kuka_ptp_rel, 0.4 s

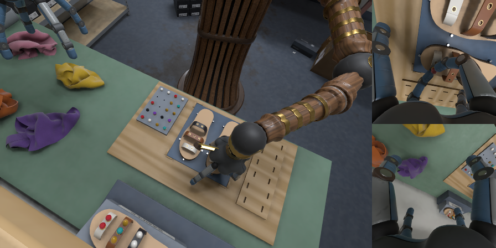R joints 93 92 -68 109 95 -95 -43, 555 -607 350, 28 1 -96, 47 87 14, 195, tips 0 -110 179, 109 0 179, 0 109 179, -109 0 179. L joints 14 79 -86 72 78 -90 97, 777 -19 64, 0 0 -100, -77 -64 0, 11, tips 0 15 162, 130 0 170, 0 -15 162, -133 0 169. Torso joints 266. Camera 945 -174 743, -42 0 -91, -13 99 6

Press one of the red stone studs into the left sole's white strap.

R: PTP_REL {A1 -0.04, A2 0.01, A3 -0.01, A4 -0.05, A5 0.00, A6 0.00, A7 -0.01}
L: PTP_REL {A1 0.08, A2 -0.03, A3 0.08, A4 0.14, A5 -0.04, A6 -0.10, A7 0.03}
L: GRIP(8.3)
L: SET_ring({ring_x 3.1, ring_y 0.0, ring_z 3.3})
